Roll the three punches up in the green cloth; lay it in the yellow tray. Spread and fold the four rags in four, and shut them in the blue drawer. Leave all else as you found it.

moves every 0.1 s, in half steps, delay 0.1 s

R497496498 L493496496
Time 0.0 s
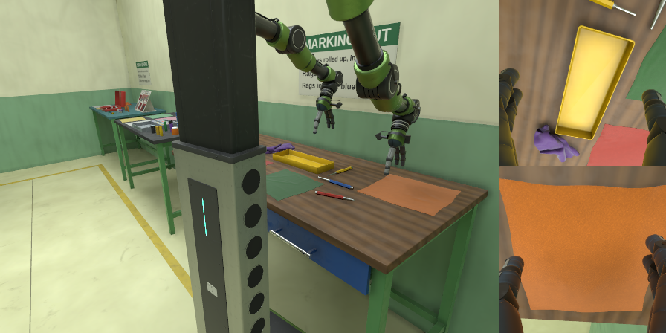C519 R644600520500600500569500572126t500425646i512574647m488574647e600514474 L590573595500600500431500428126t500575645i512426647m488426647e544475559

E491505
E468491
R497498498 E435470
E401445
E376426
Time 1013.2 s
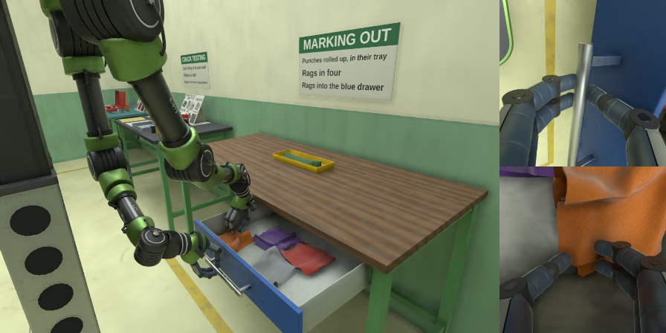C519 R484651497474595480431468435023t500480646i512520647m488520646e463555422 L471645433541586532568448552005t500510645i512487646m488487646e387566464

hold
R499496499t500495501i500501500m500501500
R497490497t500494501
R498482496t500493500i500502500m500502500
R500474497t500494500
R501464493501502499500t500498499i500502500m500502500
R502458486501504496500t500502499
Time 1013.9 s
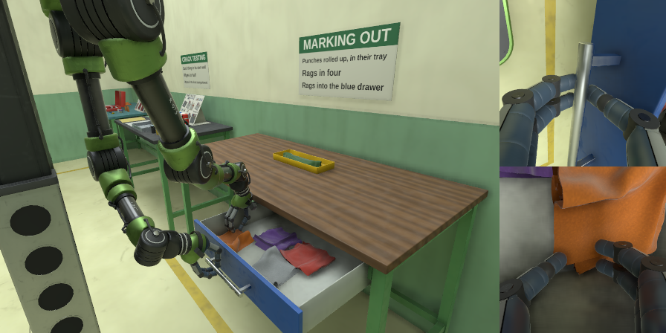C519 R484648497474594480431467435032t500473646i512522647m488522646e463556420 L471645433541586532568448552005t500510645i512487646m488487646e387566464

R506450473502510491500
R509444460504516487500t500503500
R511438448505522483500
R514436443506524481500
R515434438507526480500
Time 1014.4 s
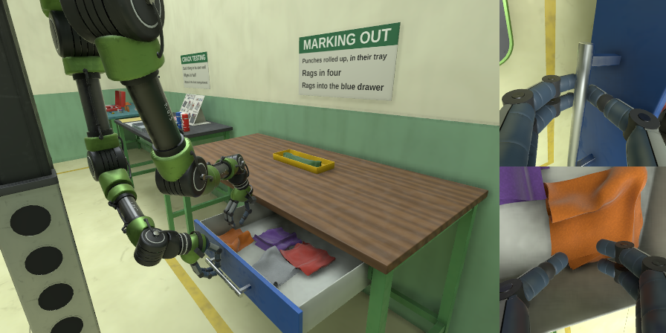C519 R486638491480597485423474441030t500476646i512523647m488523646e459562406 L471645433541586532568448552005t500510645i512487646m488487646e387566464

R516436434509528481500
R523438424509530484500t500499500i500501500m500501500
R532444410509534490500
R541448397510536492500t500498500i500502500m500502500
R545450390510538495500t500498500i500502500m500502500
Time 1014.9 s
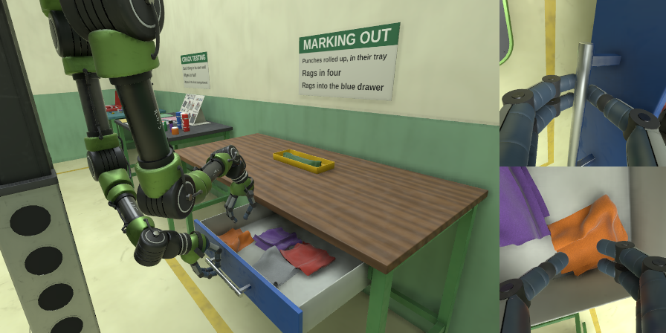C519 R491626477488599494411487457031t500475646i512524647m488524646e454566389 L471645433541586532568448552005t500510645i512487646m488487646e387566464

R546450388510538495500t500498500i500503500m500503500
R546450388510538498500t500498500i500502500m500502500
R546450388510538498500t500498500i500502500m500502500
R548450387511538499500
R548452390510538501500t500498500i500502500m500502500
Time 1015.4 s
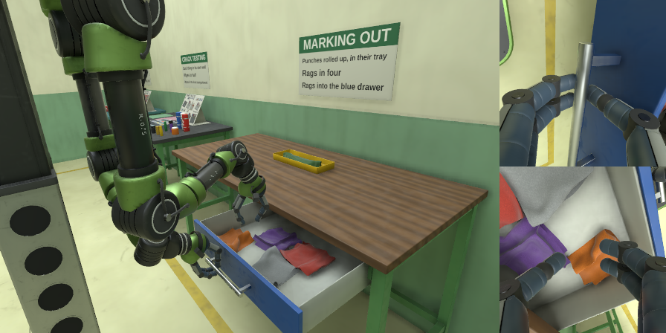C519 R501616455489599505402490481037t500472646i512527647m488527647e447566373 L471645433541586532568448552005t500510645i512487646m488487646e387566464

R548456393510538504500
R547462400510538507500t500498500i500502500m500502500
R550470405509540511500 Li500518491
R550476411509542514500t500498500i500502500m500502500
R551480414508542518500
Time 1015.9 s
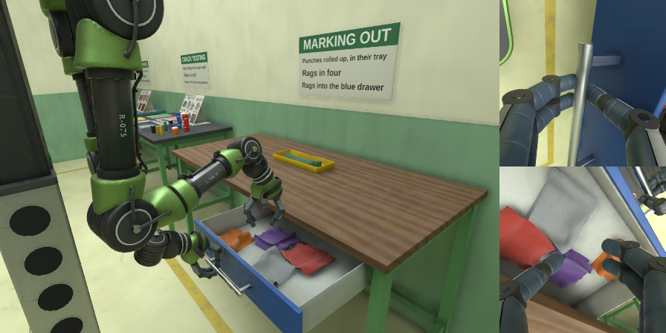C519 R512608436487598516401486506041t500470646i512529647m488529647e439565369 L471645433541586532568448552005t500510645i512487646m488487646e387566464

R552480415508542518500t500498500i500502500m500502500
R554480416508542521500m500502500
R552480415507542522500t500498500i500502500m500502500
R551480417507540522500i500502500m500502500
R547482421505538521500t500498500i500502500m500502500
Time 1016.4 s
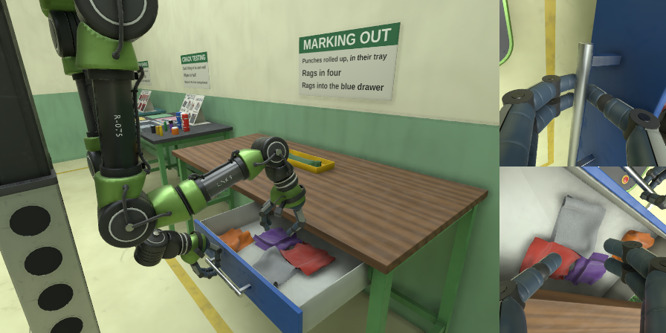C519 R522605419480594526410471533046t500468646i512531647m488531647e442566376 L471645433541586532568448552005t500510645i512487646m488487646e387566464

R543484431504534520500
R532488446502524515500
R519492466500514508500
hold
hold
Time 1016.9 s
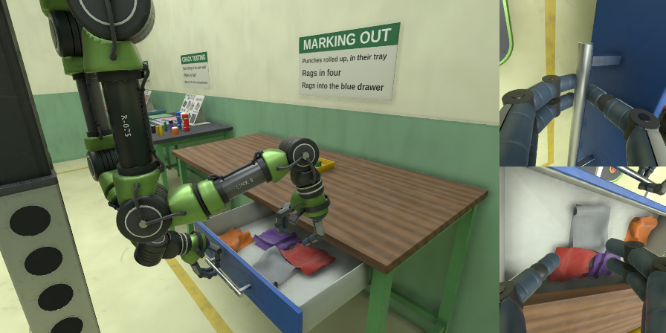C519 R530602408475591533421461548049t500466646i512532647m488533647e449566379 L471645433541586532568448552005t500510645i512487646m488487646e387566464

hold
hold
R497498500
hold
R496498502
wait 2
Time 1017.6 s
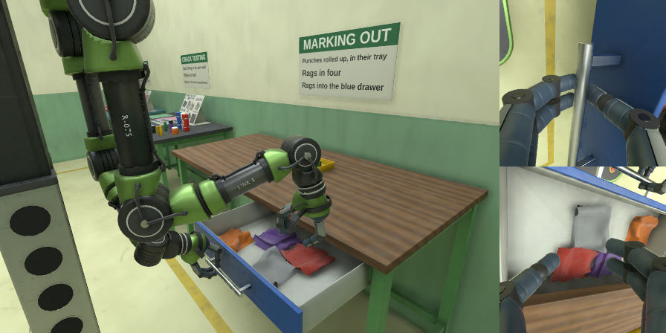C519 R530602408475591532421461548049t500466646i512532647m488533647e449566379 L471645433541586532568448552005t500510645i512487646m488487646e387566464

hold
L503492494
L505492497
L510490501
L517490505
L526490513t500485493m500519491
L536490519501500496500t500488494i500521490
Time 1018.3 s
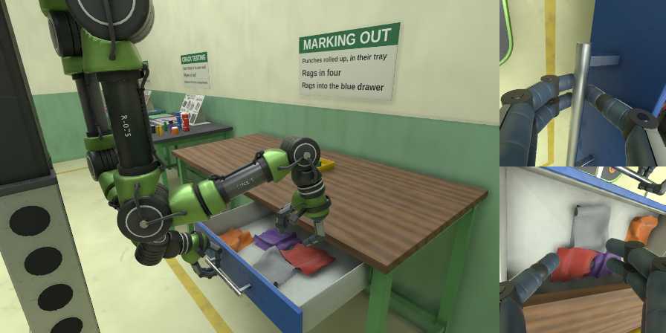C519 R530602408475591533421461548049t500466646i512532647m488533647e449566379 L472645433540586532568449552003t500506643i512486646m488486647e387566464

L544486526t500493497i500522489m500521490
L553484531503500494500t500492495i500516494m500517493
L558482534
L561482536501500496500
L561484536501502496500
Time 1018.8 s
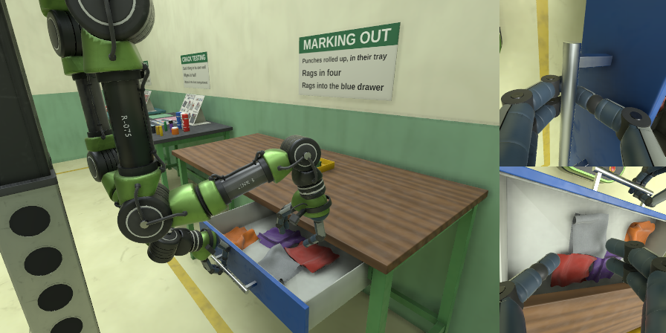C519 R530602408475591533421461548049t500466646i512532647m488533647e449566379 L480646439542584533567446551000t500496639i512486646m488487646e389566462

L563484538503500494500t500496497i500516493
L563484538503500494500
L563484538503500494500
L563484538
L563484538503500494500
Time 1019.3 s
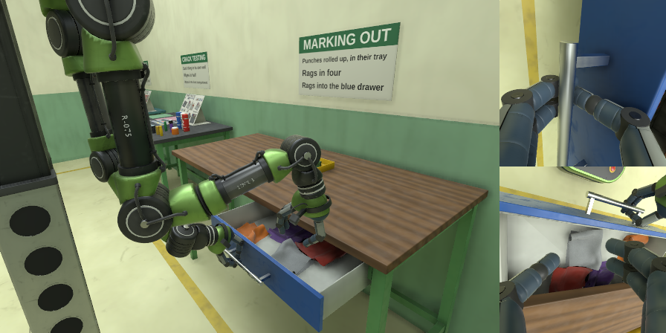C519 R530602408475591533421461548049t500466646i512532647m488533647e449566379 L491646447544583535566444550000t500495638i512487646m488487646e394566461

L563484538504500493500
L563484538504500490500
L563484538505500488500
L563486538506500487500t500498499i500515494
L563486538508500488500
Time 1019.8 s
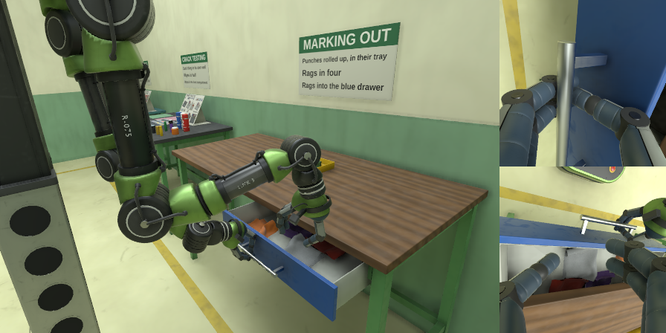C519 R530602408475591533421461548049t500466646i512532647m488533647e449566379 L502645455548579537563439548000t500494637i512488645m488488646e401564459

L563486538508500488500
L563486538508500488500
L559488537507500490500
L553488531505500491500
L544488526504500493500t500496498i500515494m500516494
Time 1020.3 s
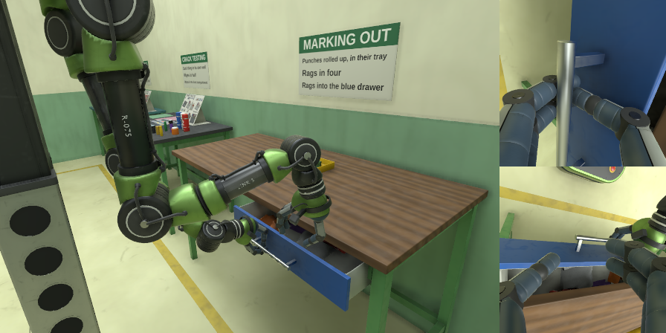C519 R530602408475591533421461548049t500466646i512532647m488533647e449566379 L513645463554573542558432544000t500494637i512489645m488489645e411562457

L534488519
L523488513
L516488506500498497500
hold
Lt500499500i500512496m500513495
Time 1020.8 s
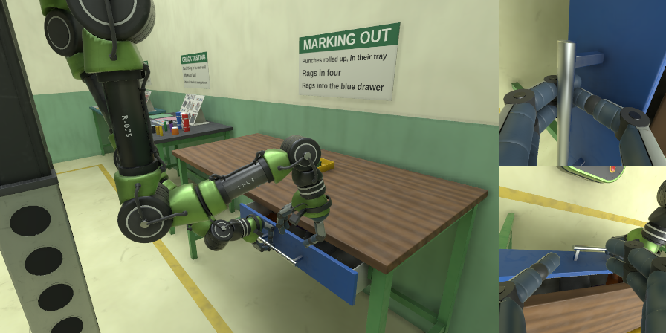C519 R530602408475591533421461548049t500466646i512532647m488533647e449566379 L517645466556571543557430543000t500494637i512490645m488490645e415560456

Lt500504503i500507498m500508497
Lt500510506i500502500m500503500
L497498500500500500500t500511506i500500501m500501500
Li500501500
L497500500
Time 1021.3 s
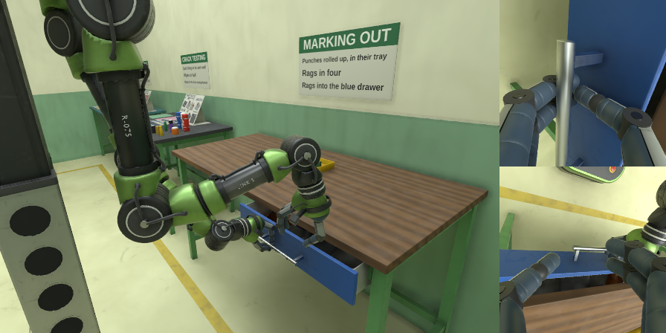C519 R530602408475591533421461548049t500466646i512532647m488533647e449566379 L517645466556571543556429543000t500503643i512487647m488487647e415560456

hold
hold
Lt500495498i500507498m500507498
L502498504t500487493i500513495m500513495
L506498505t500483490i500516493m500517493
L510496509
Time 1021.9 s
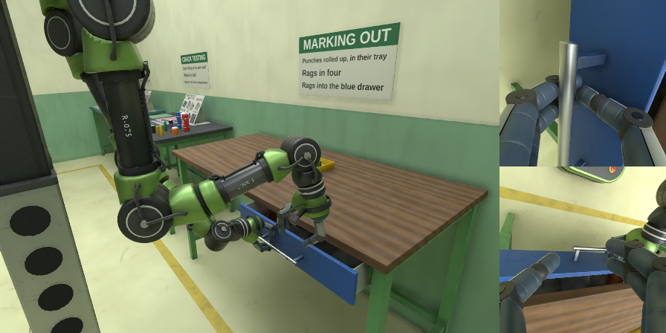C519 R530602408475591533421461548049t500466646i512532647m488533647e449566379 L517646466555571543557430543000t500498640i512492645m488492645e416560456

L515494511t500493496i500511495m500512495
L515494511t500501501i500506498m500507498
L516492512t500507504i500501500m500502500
L516492512t500508505i500499501m500500501
L516494512m500501500
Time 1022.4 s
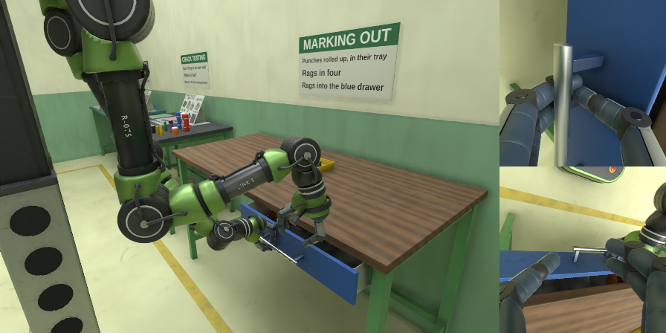C519 R530602408475591533421461548049t500466646i512532647m488533647e449566379 L519646468556571543557429543000t500501642i512489646m488489646e419559456

L518494510t500499500i500506499m500507498
L518494510t500491495i500513495m500514494
L516496512t500486491i500518492m500519492
L516494512t500488492
L518492513500500497500
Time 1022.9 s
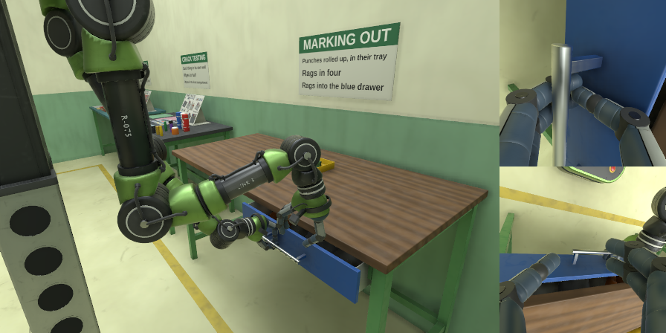C519 R530602408475591533421461548049t500466646i512532647m488533647e449566379 L521646470556571543557429543000t500496639i512492645m488492645e422557455

L516492512t500492495
L516492512
L518492510i500514494
L519492512
L518492513t500496498i500511496m500512495
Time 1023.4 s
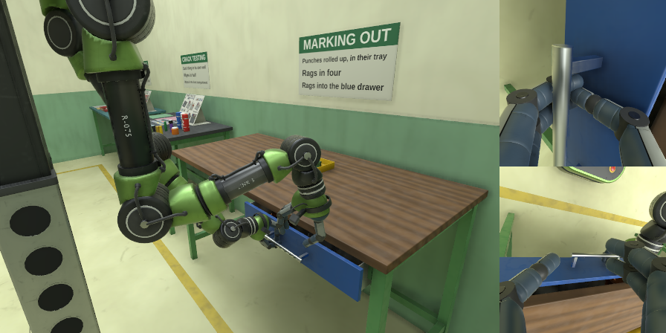C519 R530602408475591533421461548049t500466646i512532647m488533647e449566379 L524646471557570544556429542000t500495639i512492645m488492645e427555455

L518492513t500501501i500507498m500508497
L518494513t500507504i500502500m500503500
L516494512t500509504i500500501m500501500
L515492511m500501500e559462491
L512492508t500504502i500503499m500504499e549468493
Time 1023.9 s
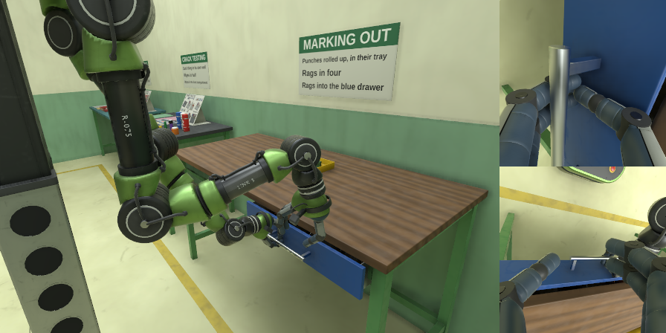C519 R530602408475591533421461548049t500466646i512532647m488533647e449566379 L526646473557570544556428542000t500500642i512489647m488489647e433551455

Lt500496498i500510496m500510496e537476495
Lt500489494i500516493m500517493
Lt500488493i500517492m500518492
hold
Lm500516493
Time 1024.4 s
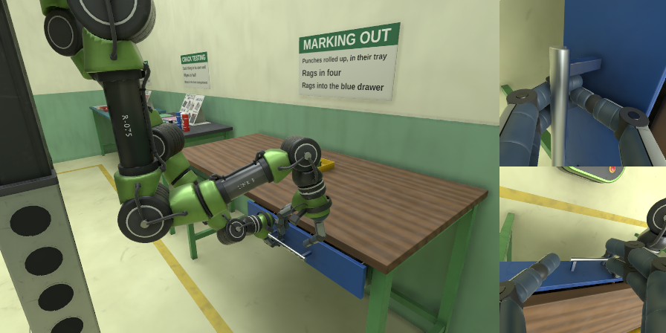C519 R530602408475591533421461548049t500466646i512532647m488533647e449566379 L526646474557570544556428542000t500495639i512491645m488491645e437549454

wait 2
Le515490498
R497500500 Lt500493496i500514494e529480494
R497502500 Lt500498499i500510496m500511496e539474492
R497504500 Lt500504503i500505499m500506499e542474492
Lt500510505i500500501m500501501e536478492
R496502502 Lm500502500e527484494
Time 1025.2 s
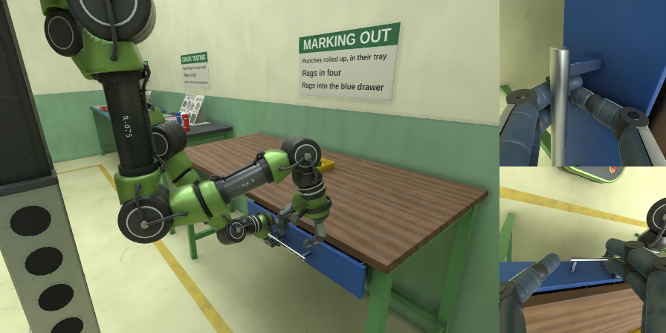C519 R530603408475591533421461548049t500466646i512532647m488533647e449567379 L526646474557570544555428542000t500497641i512490646m488490646e441546453

L506494503t500506503e517490499
Lt500499499i500508497m500509496e511494499
Lt500491495i500515494m500516493
L506494503t500487492i500518492m500519491
Lt500489493
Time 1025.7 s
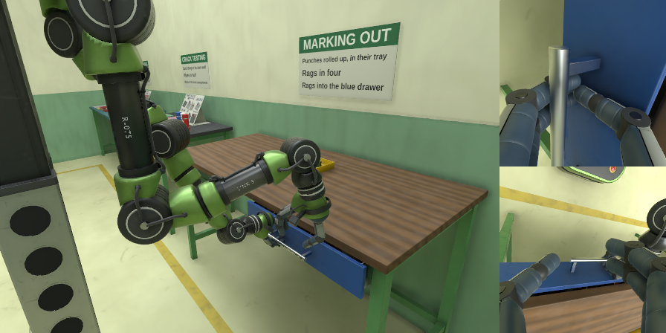C519 R530603408475591533421461548049t500466646i512532647m488533647e449567379 L526646474557570544556429542000t500497641i512491646m488491646e442546453

L506492503500500500500m500516493
hold
L506492500
R497498500 L503492497
hold
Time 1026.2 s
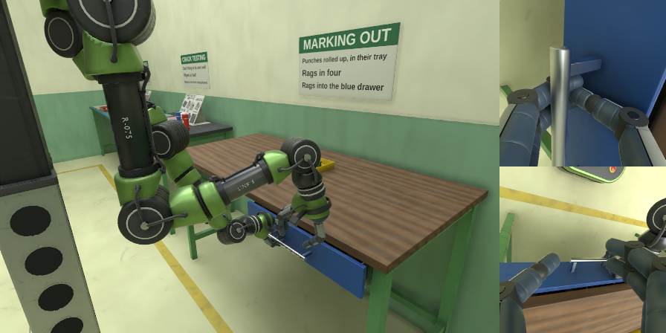C519 R530603408475591533421461548049t500466646i512532647m488533647e449567379 L526646474556570544556428542000t500495639i512492645m488492645e441546453

Lt500496498i500511495m500512495
Lt500502501i500506498m500507498
Lt500508504i500501500m500502500
Lt500508504i500500501m500501500
hold
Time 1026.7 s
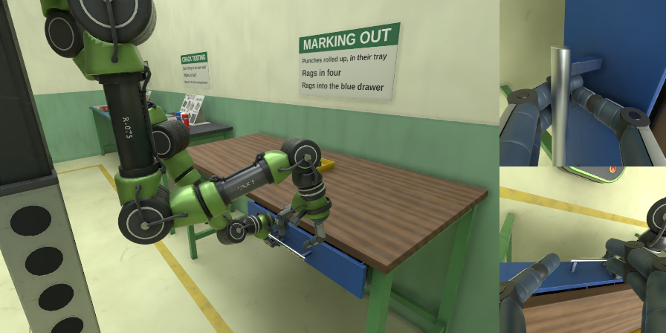C519 R530603408475591533421461548049t500466646i512532647m488533647e449567379 L526646474557570544556428542000t500499641i512491646m488491646e442546452

Lt500501501i500504498m500505498
Lt500494497i500511495m500512495
Lt500487492i500517492m500518492
Lt500487492i500517492e510496498
R497500500 L504494498e510496498
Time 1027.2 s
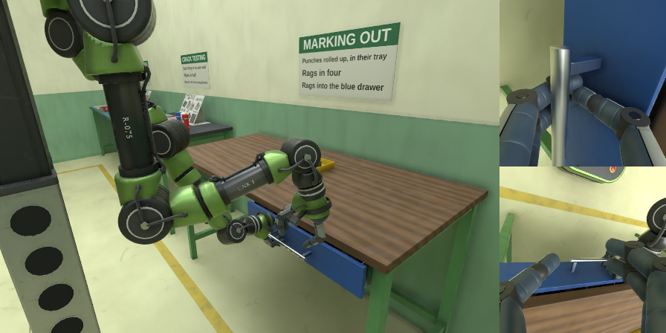C519 R530603408475591533421461548049t500466646i512532647m488533647e449567379 L526646474557570544556428542000t500496640i512492645m488492645e442546452

Lt500491495i500515494e511496497
Li500514494e511494497
Le511494497
Le511494497
hold
Lt500497498i500510496m500511496
Lt500503502i500504499m500505499
Lt500509504i500499501m500500501
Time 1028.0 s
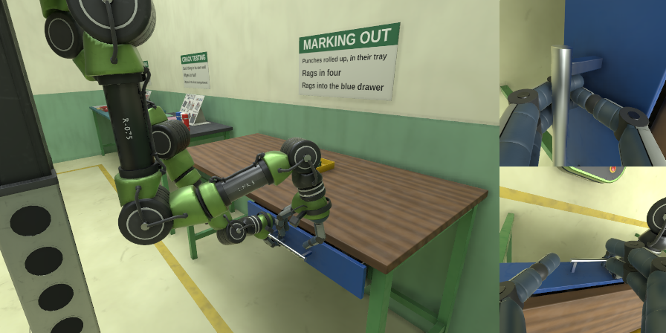C519 R530604408475591533421461548049t500466646i512532647m488533647e449568379 L526646474557570544556428542000t500497640i512492645m488492646e442546452

L506496500e495506503
L507498501e475524510
L501498499t500501500i500505498m500506497e433554518
L493494493t500493496i500512495m500513494e402570522
L484492488t500487492i500517492m500518491e405564519
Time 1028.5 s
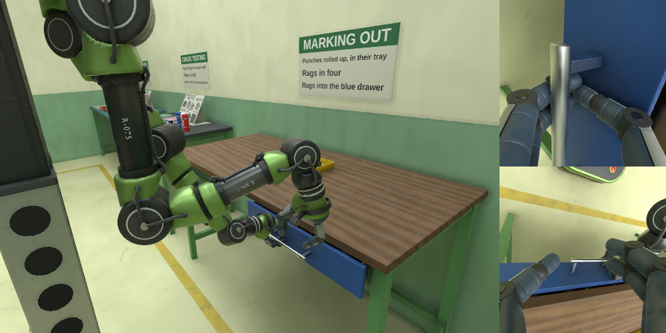C519 R530604408475591533421461548049t500466646i512532647m488533647e449568379 L527646473556570544556428542000t500500641i512492646m488492646e434552454

L482492487m500516493e431542511
L484492488e461524505
Lt500490495e479512503
R496498499 Li500513494
hold
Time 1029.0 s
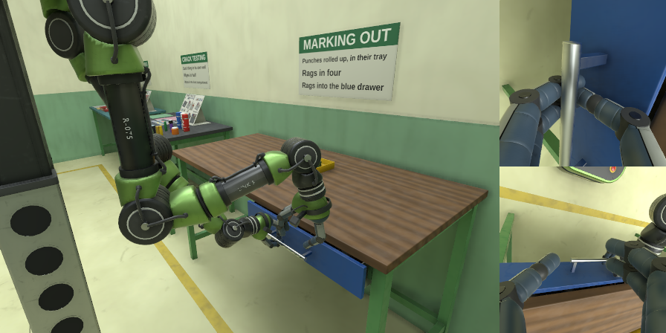C519 R530604408475591533421461548049t500466646i512532647m488533647e449568379 L524646472557570544556428542000t500497640i512494645m488494645e425557456

Lt500490494
Lt500492496i500511495m500512495
Lt500499499i500506497m500507497
R497502500 L499496499t500505502i500501500m500502499e492508503
R497508500e501512501 L499494499t500507503i500499501m500499500e478524507
R497520500e501524501 Lt500506503e462542512
R497530500e501534501 Lm500501500e453556514
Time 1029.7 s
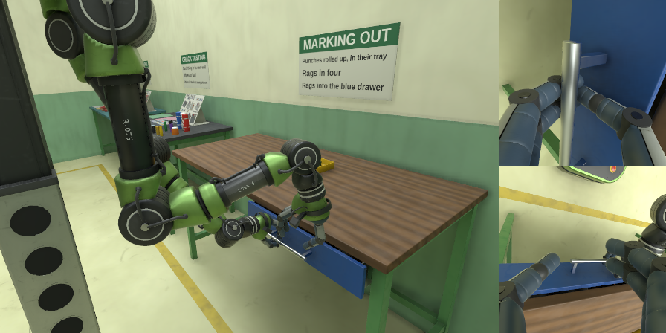C519 R530605408475591533421461548049t500466646i512532647m488533647e449569379 L525646471557570544556428542000t500502643i512491647m488491646e423560456

R497538500e501542501 Lt500502501e448564516
R497540500e501546501 L497498500t500493497i500508497m500509497e453566514
R497540500e501544501 Lt500485491i500514493m500515493e460560512
R497534500e501538501 L497498500t500483490i500516492m500517492e468550509
R497524500e501528501 Lt500488493i500512494m500513494e479536505
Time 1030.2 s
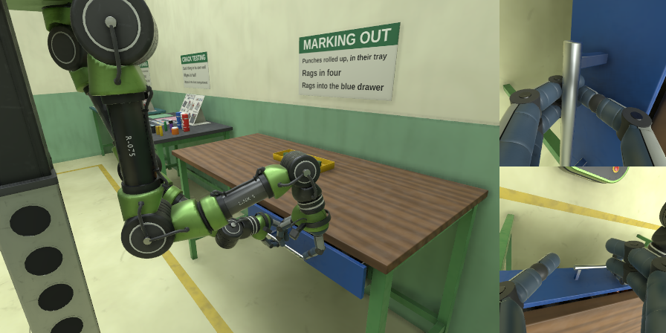C519 R530613408475591533421461548049t500466646i512532647m488533647e449577379 L524646471556570544556429542000t500498641i512494645m488494645e413572459

Lt500496498i500506497m500507497
Lt500503502i500501500m500501500
Lt500506503i500498501m500499501
hold
hold
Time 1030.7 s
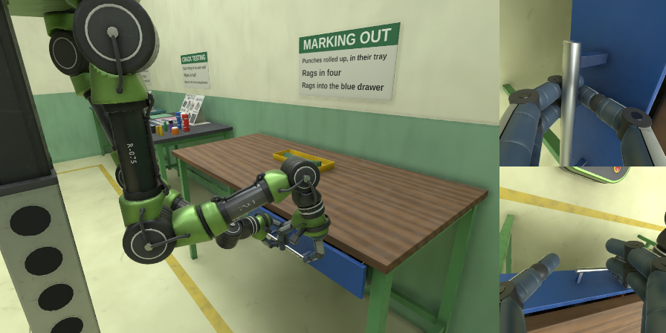C519 R530615408475591533421461548049t500466646i512532647m488533647e449579379 L524646471557570544556428542000t500502643i512491646m488492647e412574459

Lt500501500i500501499m500502499
Lt500492496i500508497m500509496
Lt500484491i500515493m500515492
L500498503t500483491i500515493m500516492
L506496505t500489495i500511495m500512495
L509496508t500497499i500505498m500506498
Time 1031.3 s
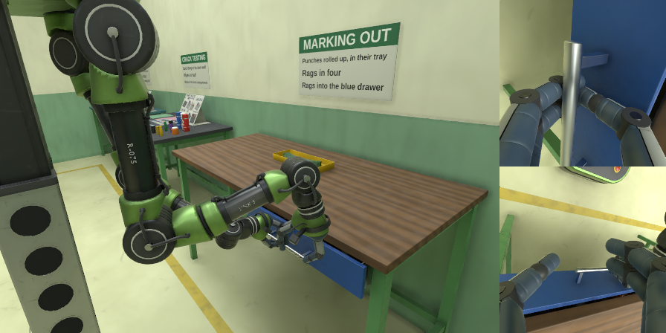C519 R530615408475591533421461548049t500466646i512532647m488533647e449579379 L524646471556570544556429542000t500498641i512494645m488494645e412574459

L510496509t500504502i500501500m500501500
L510498509t500506502i500499500m500499500
L510498509m500501500
L510498509i500501500
L510496509t500496498i500506498m500507498
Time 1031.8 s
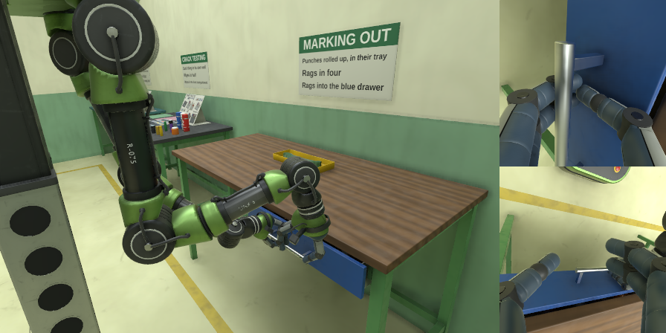C519 R530615408475591533421461548049t500466646i512532647m488533647e449579379 L526646473557570544556428542000t500502643i512490646m488490647e414574459

L512496511t500490495i500512495m500514494
L513496512t500485491i500518492m500519491
L513496512
L513494512t500489494
L513494512t500491495
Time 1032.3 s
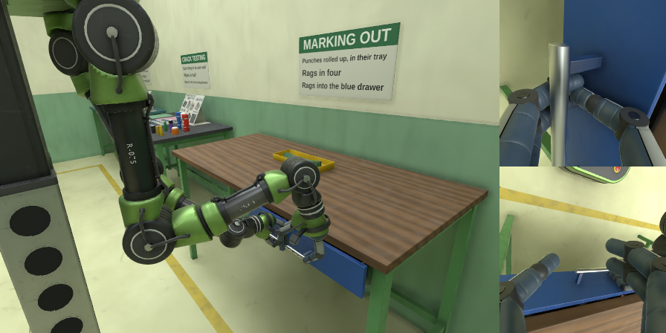C519 R530615408475591533421461548049t500466646i512532647m488533647e449579379 L528647474557570544556428542000t500496639i512493645m488493645e416573459

L513494512
L515494511m500515493
L515494511
L513494512
L512494511
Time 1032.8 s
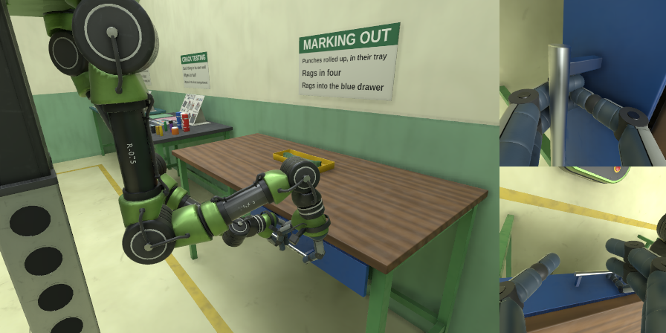C519 R530615408475591533421461548049t500466646i512532647m488533647e449579379 L530647476557569544556428542000t500495640i512493645m488493645e419572459

L510494509
hold
hold
hold
hold
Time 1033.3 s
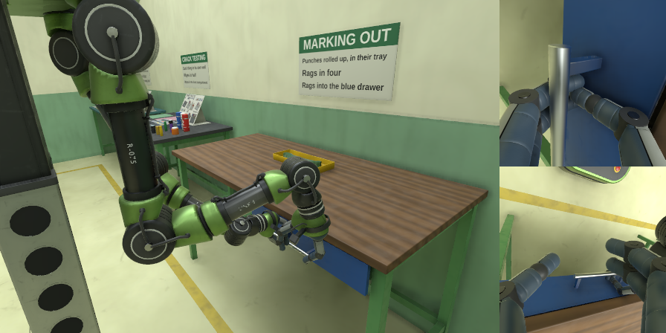C519 R530615408475591533421461548049t500466646i512532647m488533647e449579379 L531647477557569544556428542000t500495640i512493645m488493645e420571460

hold
L506494505
L507494507
L509494508
L509494508
L509494508
hold
L509494508
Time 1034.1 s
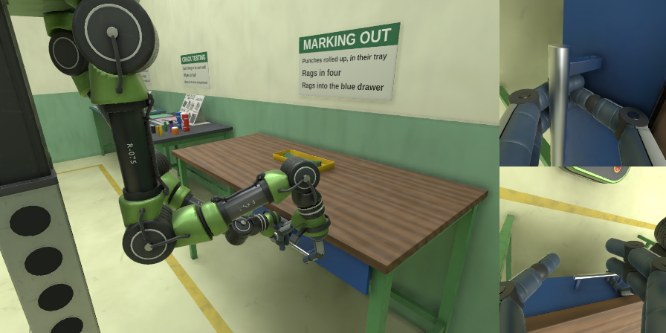C519 R530615408475591533421461548049t500466646i512532647m488533647e449579379 L532647477557569544555428542000t500495640i512493645m488493645e421571460

L510494509
L512494511
L512494511499498501500
L499498501500500500500
L499496501499500501500
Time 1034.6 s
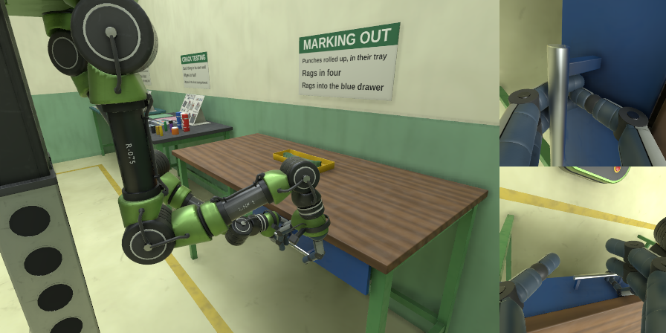C519 R530615408475591533421461548049t500466646i512532647m488533647e449579379 L532647477557569545555427541000t500495640i512493645m488493645e422571459

hold
L499496501
Li500514494
hold
L499494501
